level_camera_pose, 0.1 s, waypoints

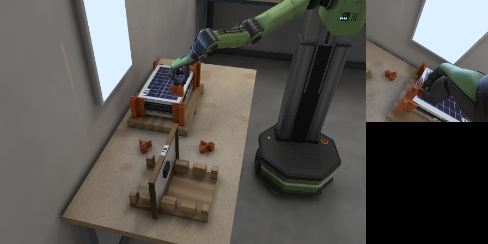R -16 741 1137, -2 100 -9, -96 0 27, 2, tips 15 39 124, 24 56 125, 6 56 125, -10 43 56. Base. Camera 972, 0 64 77, 100 0 0
R496685534498600491404500527002t500500500i500500500m500500500r500500500 B500500500

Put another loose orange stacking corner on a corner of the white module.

R498687534494600492404496527000t502519492i497489496m500491496 B500500499
